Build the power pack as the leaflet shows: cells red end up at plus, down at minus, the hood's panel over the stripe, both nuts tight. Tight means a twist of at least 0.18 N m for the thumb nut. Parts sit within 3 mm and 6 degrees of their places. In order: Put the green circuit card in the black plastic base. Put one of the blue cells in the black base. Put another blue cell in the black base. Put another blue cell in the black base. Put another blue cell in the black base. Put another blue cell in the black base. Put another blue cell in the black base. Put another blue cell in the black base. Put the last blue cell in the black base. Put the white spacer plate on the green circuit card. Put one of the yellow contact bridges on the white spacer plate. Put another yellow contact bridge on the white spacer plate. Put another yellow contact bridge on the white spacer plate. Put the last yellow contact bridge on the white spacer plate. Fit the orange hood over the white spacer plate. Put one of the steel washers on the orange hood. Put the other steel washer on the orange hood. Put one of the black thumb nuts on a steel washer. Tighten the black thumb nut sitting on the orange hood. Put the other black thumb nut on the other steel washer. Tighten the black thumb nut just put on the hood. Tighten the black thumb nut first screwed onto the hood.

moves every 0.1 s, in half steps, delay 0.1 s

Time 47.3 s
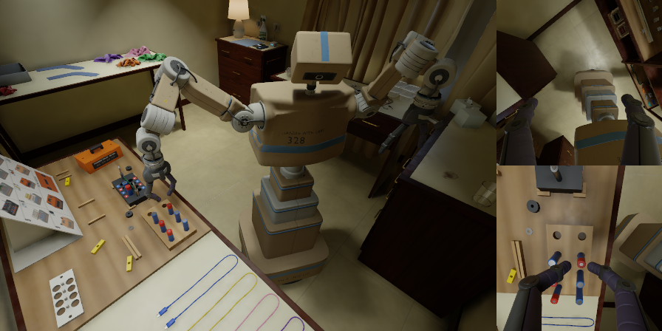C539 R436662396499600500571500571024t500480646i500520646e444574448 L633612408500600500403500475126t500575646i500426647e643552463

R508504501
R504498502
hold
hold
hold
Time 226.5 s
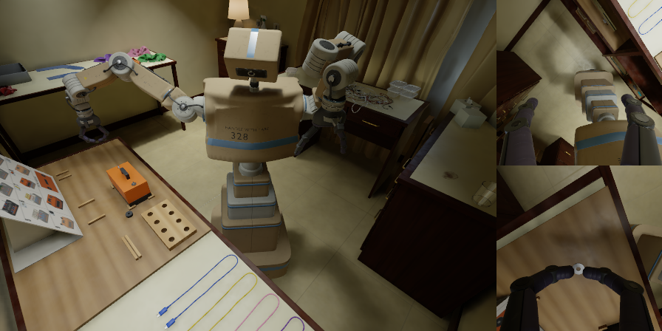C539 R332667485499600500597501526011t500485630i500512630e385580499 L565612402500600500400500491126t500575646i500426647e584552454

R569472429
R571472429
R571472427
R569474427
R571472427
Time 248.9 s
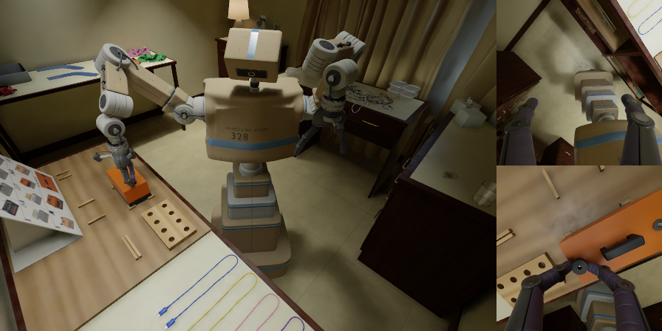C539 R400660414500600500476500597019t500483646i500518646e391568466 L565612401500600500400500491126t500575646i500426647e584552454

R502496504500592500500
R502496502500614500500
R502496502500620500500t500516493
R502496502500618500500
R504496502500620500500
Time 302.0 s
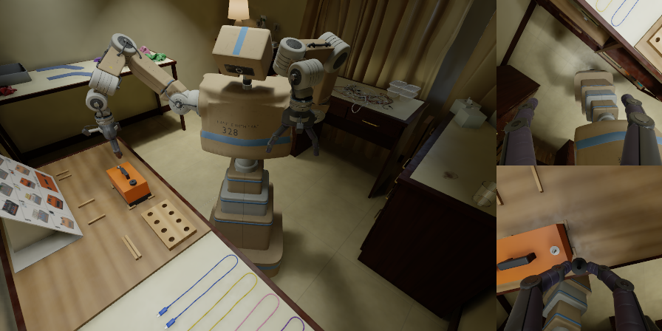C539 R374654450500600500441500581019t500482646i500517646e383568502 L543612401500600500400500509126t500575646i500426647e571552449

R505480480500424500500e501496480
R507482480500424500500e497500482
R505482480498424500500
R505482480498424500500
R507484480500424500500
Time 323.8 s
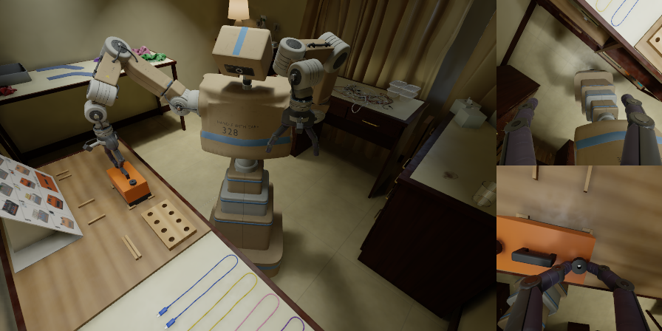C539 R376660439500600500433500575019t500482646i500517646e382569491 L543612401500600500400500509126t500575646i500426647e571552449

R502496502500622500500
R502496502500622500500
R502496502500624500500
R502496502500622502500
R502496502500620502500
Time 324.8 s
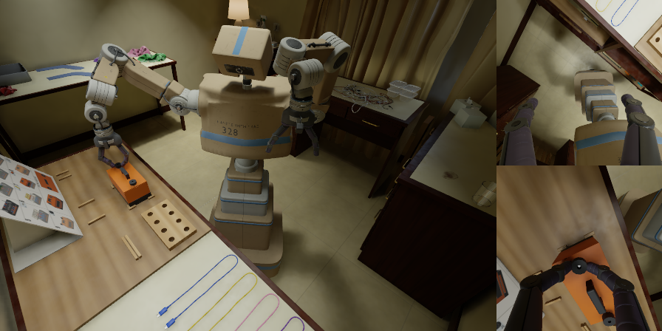C539 R376660439500600500600500496019t500482646i500517646e377575492 L543612401500600500400500509126t500575646i500426647e571552449

R504496502500572500500
R504496504500528500500
R504496504500504500500
hold
Rt500511496i500483494
Rt500504499i500494498
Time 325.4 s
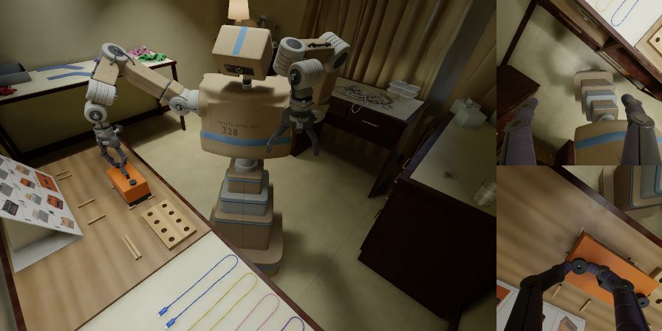C539 R376660439500600500597500474022t500480646i500519647e378573492 L543612401500600500400500509126t500575646i500426647e571552449

Rt500499500i500501500
Rt500497500i500503500
Rt500495500i500505500
hold
Rt500498500
Rt500499500i500502500
R502496500500492500500t500499500
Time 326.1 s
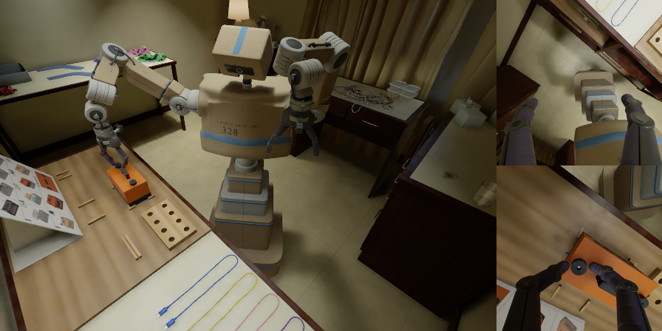C539 R376660439500600501597500474030t500476646i500523647e378573492 L543612401500600500400500509126t500575646i500426647e571552449

R502492500500450500500i500501500
R502490502500406500500
R502490502500386500500e518478497
R502492502500378500500
R502494502500378500500
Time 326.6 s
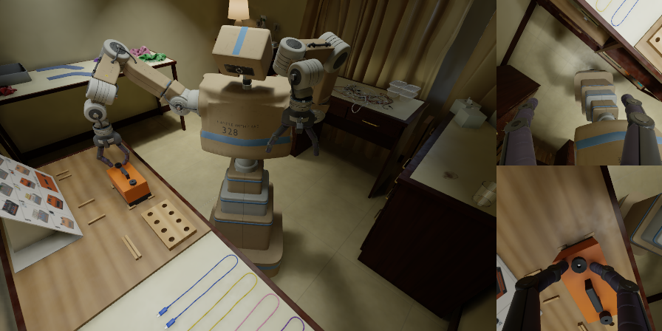C539 R376659439500600501586500551032t500475646i500524647e382569491 L543612401500600500400500509126t500575646i500426647e571552449

R502496502500380500500
R502496504500378500500
R502496504500380500500e500500498
R502496502500378500500
R502496502500378498500e500500496
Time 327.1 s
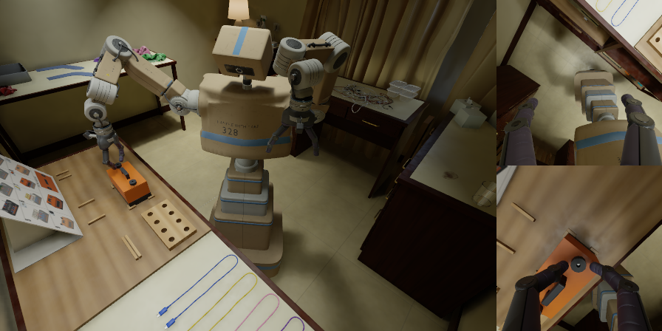C539 R376659439499600501493499600032t500475646i500524647e383567491 L543612401500600500400500509126t500575646i500426647e571552449

R504496502500378500500e496504498
R502496502500378500500
R502500502500380500500e500500494
R502502502500376500500e496506496
R502504502500378500500
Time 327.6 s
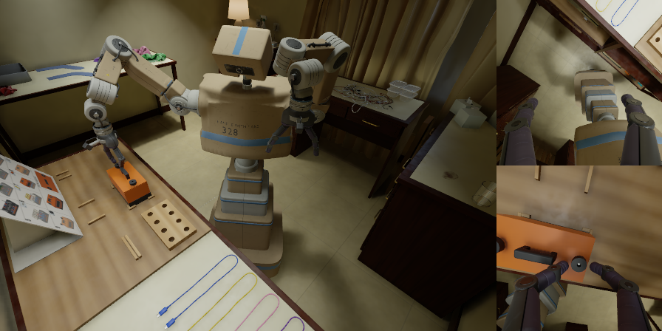C539 R376659439500600500403499526032t500475646i500524647e383567491 L543612401500600500400500509126t500575646i500426647e571552449

R502504502500388500500
R502500502500426500500
hold
R502498502500496500500
R502498502
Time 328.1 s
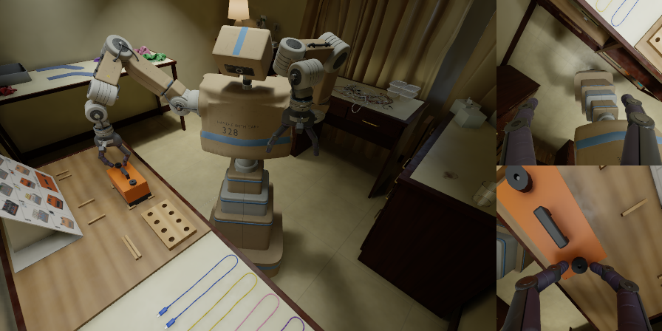C539 R376660439499600500402500483032t500475646i500524647e384566490 L543612401500600500400500509126t500575646i500426647e571552449

Rt500505500i500495500
hold
Rt500505500i500495500
Rt500505500i500495500
Rt500505500i500495500
Rt500501500i500498500
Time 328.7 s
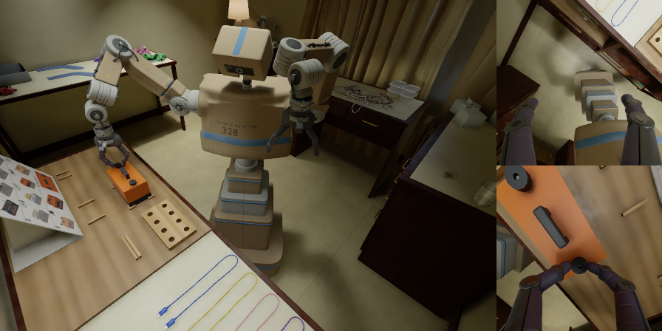C539 R376660439500600501402500483021t500481647i500519647e384566490 L543612401500600500400500509126t500575646i500426647e571552449

Rt500506497i500490496
Rt500511495i500482492
R502496502500508500500t500515493i500477489
R504496502500550500500i500478491
R504496502500594500500t500515494i500478491
R504496502498616500500
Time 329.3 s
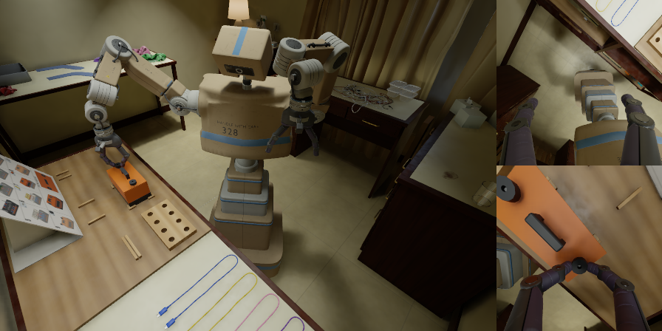C539 R376660439500600501401500517018t500483645i500518646e383568491 L543612401500600500400500509126t500575646i500426647e571552449

R502496502498624502500
R502496502500622502500
R502496502500620500500
R502496502500622500500
R502496502500622500500
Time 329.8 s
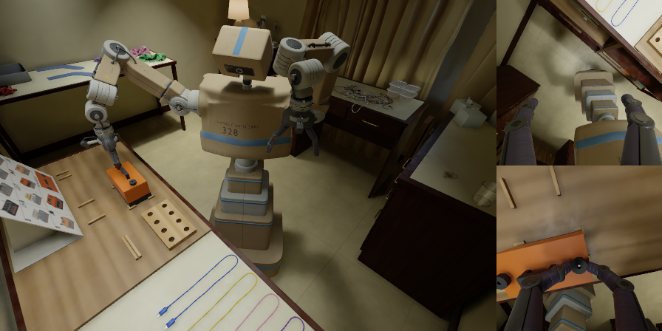C539 R376660439500600500483500599018t500482646i500517646e379572492 L543612401500600500400500509126t500575646i500426647e571552449

R502496502500622500500
R502496502500624502500
R502496502500622502500e501500492
R502496502500624500500
R502496504500622500500
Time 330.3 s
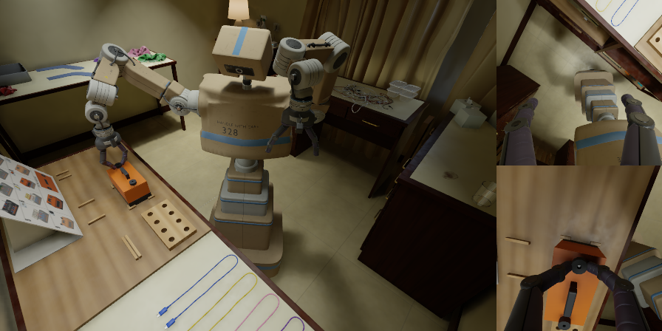C539 R376660439500600500581500558018t500482646i500517646e378574492 L543612401500600500400500509126t500575646i500426647e571552449

R502496504500620500500e500498494
R502496504500622500500e506492494
R504496504500616500500
R504496504500572500500
R504496504500528500500
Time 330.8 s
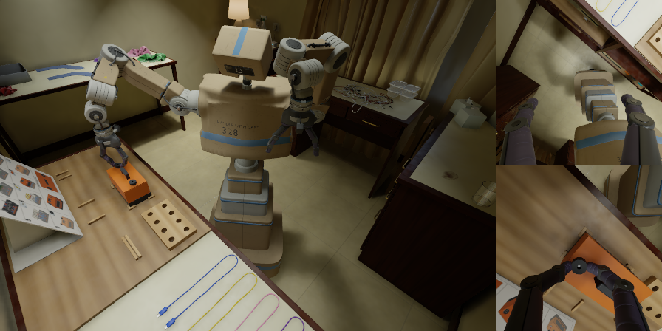C539 R376660439500600500597500476018t500482646i500517646e377574492 L543612401500600500400500509126t500575646i500426647e571552449

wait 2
Rt500512496i500484494
Rt500504499i500494498
Rt500499500i500501500
Rt500497500i500503500
Rt500495500i500505500
Rt500494500i500506500
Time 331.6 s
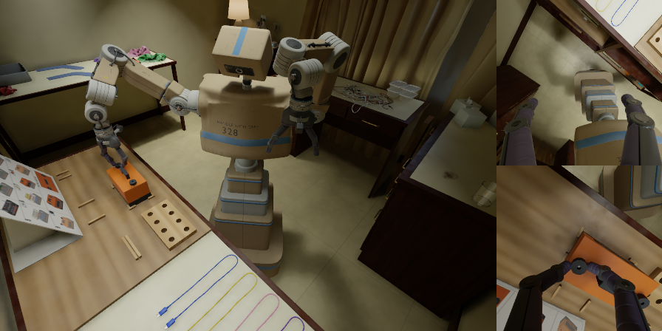C539 R376660439500600500597500474025t500479646i500520646e377574492 L543612401500600500400500509126t500575646i500426647e571552449

Rt500496500
hold
R502496500500492500500i500501500
R502492502500450500500
R502488502500406500500
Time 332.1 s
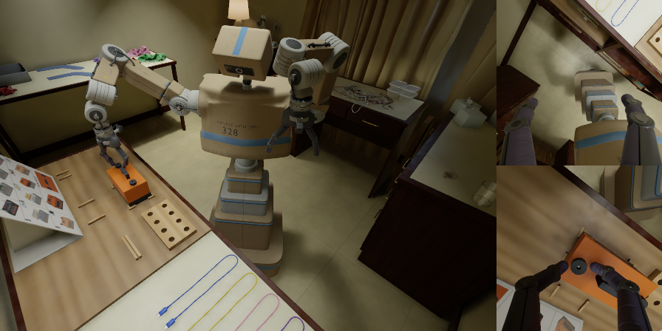C539 R376660439500600501599500488033t500475646i500525647e378574491 L543612401500600500400500509126t500575646i500426647e571552449

R502488502500382500500
R502492502500380500500
R502494504500378500500
R502496504500376500500
R502496502500380500500
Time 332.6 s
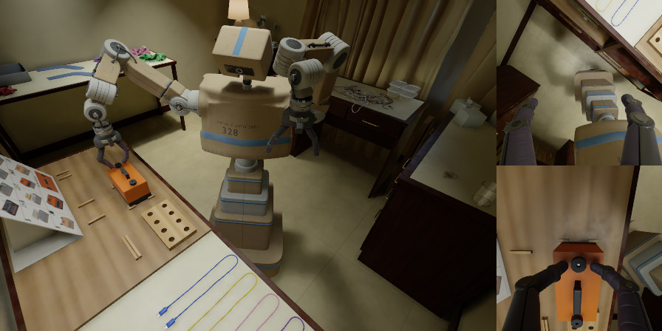C539 R376659439500600501555500584033t500475646i500525647e381569491 L543612401500600500400500509126t500575646i500426647e571552449

R502496502500380500500
R502496502500378500500
R502496502500380500500e502498496
R502496502500378500500
R502498502500380500500e498502496
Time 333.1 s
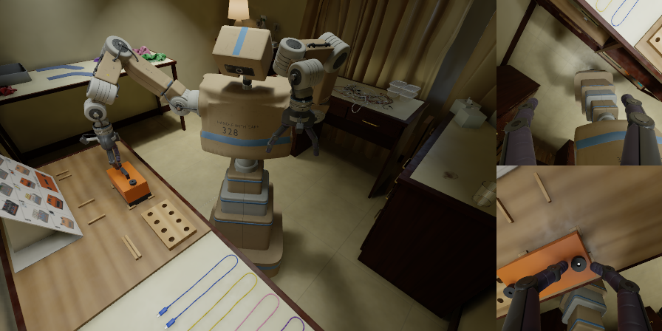C539 R376659439500600501450499587033t500475646i500525647e383567491 L543612401500600500400500509126t500575646i500426647e570552449

R502500502500378500500e494504496
R502502502500380498500
R502502502500378500500
R502504502500386500500
R502502502500430500500
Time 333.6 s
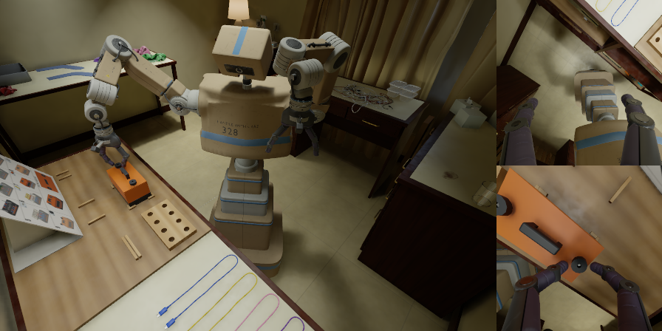C539 R376660439500600501400500495033t500475646i500525647e384566490 L543612401500600500400500509126t500575646i500426647e571552449

R502498502500472500500
hold
hold
Rt500505500i500495500
hold
Rt500505500i500495500
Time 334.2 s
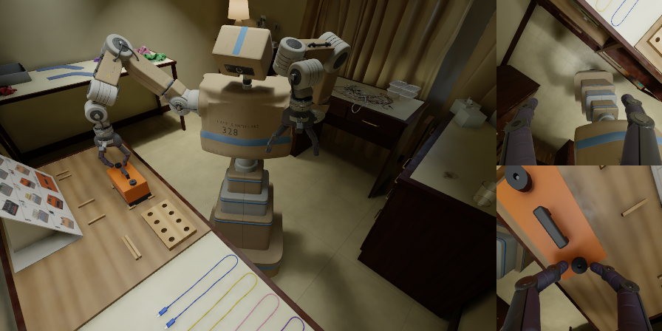C539 R376660439500600501402500483027t500478646i500522647e385566490 L543612401500600500400500509126t500575646i500426647e571552449

Rt500505500i500495500
Rt500505500i500495500
Rt500503499i500496499
Rt500508497i500488496
Rt500513494i500480491
R502498502500508500500t500515493i500478490
R502498502500550500500t500516493i500477490
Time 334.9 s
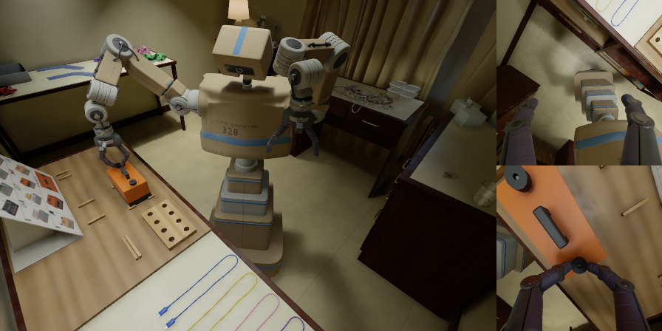C539 R376660439500600501401500485020t500482646i500518646e385566490 L543612401500600500400500509126t500575646i500426647e571552449

R502496500500594500500t500516494i500478491
R502496502498616502500
R502496502498622502500t500515494
R502496502500622500500
R502496502500620500500
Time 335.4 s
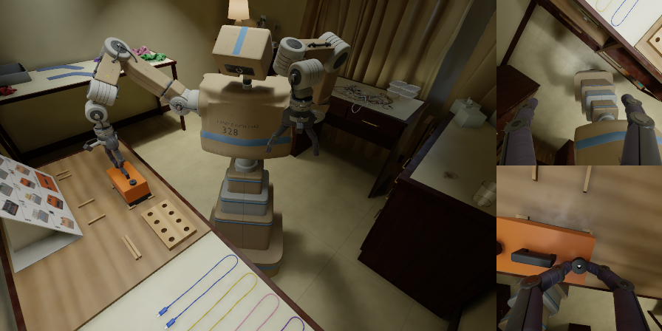C539 R376660439500600500443500582019t500482646i500517646e381569491 L543612401500600500400500509126t500575646i500426647e571552449

R502496502500622500500
R502496502500620502500
R502496502500622502500
R502496502500620500500
R502496502500620500500
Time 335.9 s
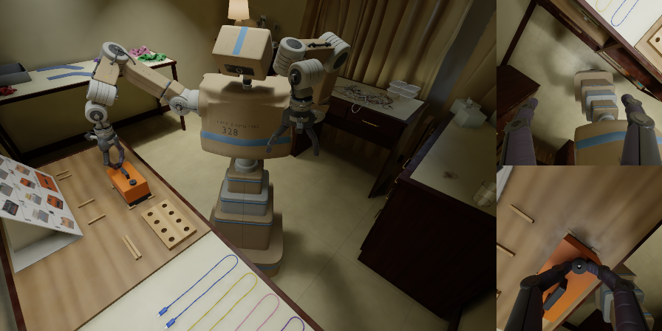C539 R376660439500600500539500592019t500482646i500517646e378573492 L543612401500600500400500509126t500575646i500426647e571552449

R502496504500620500500e500502494
R502496504500622500500
R502496504500622500500
R502496504500622500500e503496492
R502496504500616500500
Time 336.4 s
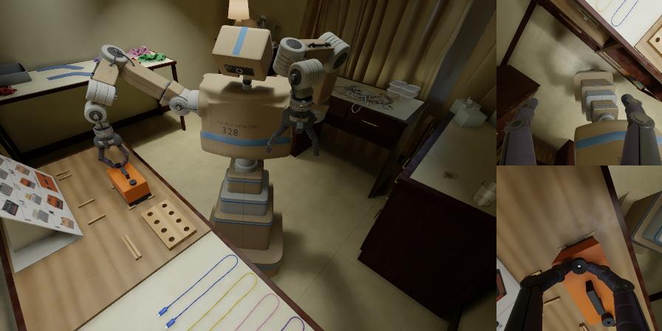C539 R376660439500600500600500507019t500482646i500518646e377574492 L542612401500600500400500509126t500575646i500426647e571552449

R504496504500574500500e505494492
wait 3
Rt500508497i500489496
Rt500501500i500499500
Rt500498500i500502500
Rt500496500i500504500
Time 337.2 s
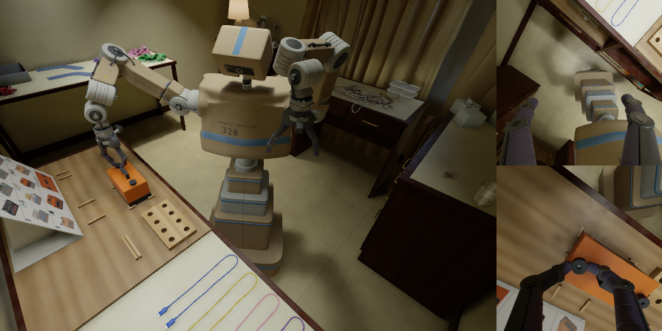C539 R376660439500600500597500474022t500480646i500519647e378574492 L543612401500600500400500509126t500575646i500426647e571552449

R502498502500500500500t500496500i500504500
hold
Rt500498500i500503500
Rt500498500
R504494502500472500500
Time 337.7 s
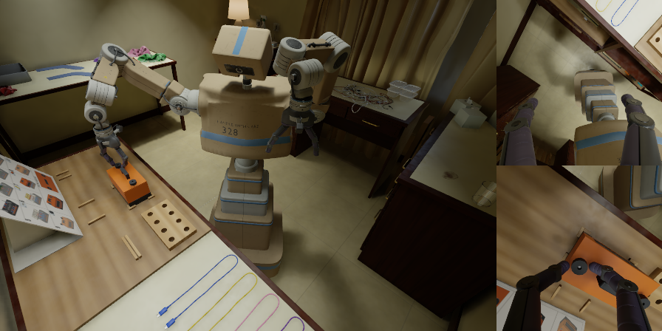C539 R376661439500600500597500474031t500476646i500524646e378574491 L543612401500600500400500509126t500575646i500426647e571552449

R504488502500426500500
R502486502500392500500
R502490502500380500500
R502494502500380500500
R502494502500378500500
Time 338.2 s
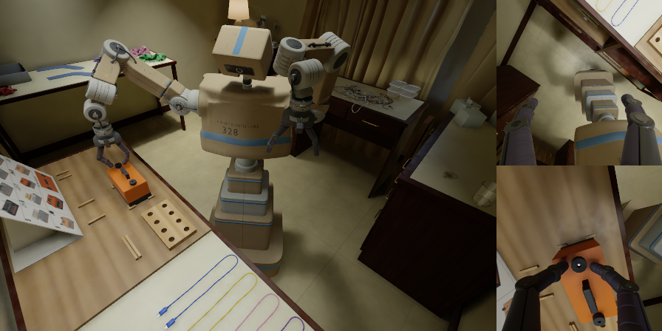C539 R376659439500600501580499560032t500475646i500524646e381570491 L543612401500600500400500509126t500575646i500426647e571552449

R502496504500378500500
R502496502500380500500
R502496502500380500500e504498496
R504496502498378500500
R502496502498380500500
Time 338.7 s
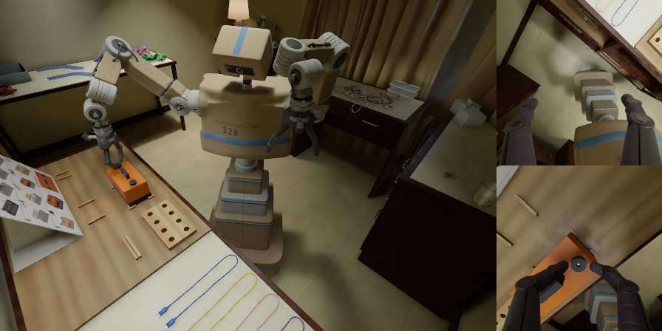C539 R376659439500600501480499598032t500475646i500524646e383567491 L543612401500600500400500509126t500575646i500426647e570552449

R502496502500380500500e496502496
R502498502502380500500
R502502502500380500500
R502502502500376500500
R502502502500378500500
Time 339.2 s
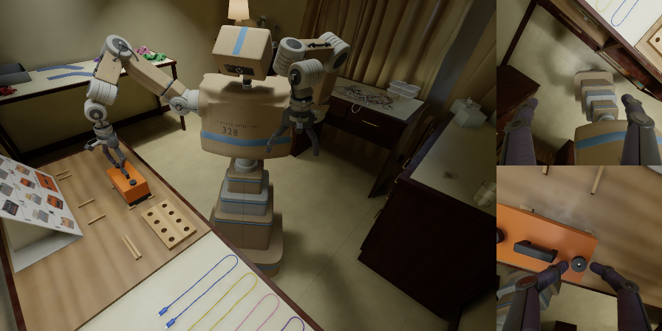C539 R376659439499600500403499525032t500475646i500524646e385566490 L543612401500600500400500509126t500575646i500426647e571552449

R502502502500408500500
R502500500500454500500
hold
hold
hold
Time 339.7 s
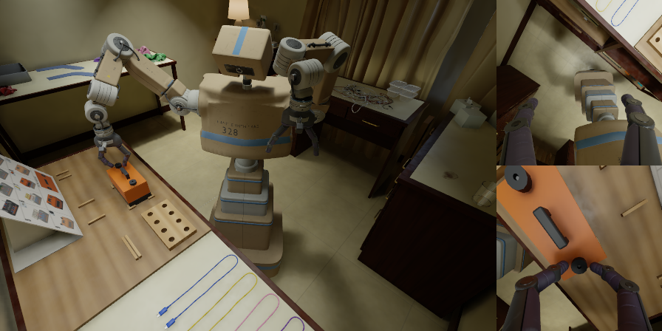C539 R376660439499600501402499483032t500475646i500524646e386565489 L543612401500600500400500509126t500575646i500426647e571552449

Rt500505500i500495500
hold
Rt500505500
Rt500505500i500495500
Rt500505500i500495500
Rt500500499i500498500
R502498502500526500500t500505498i500492497
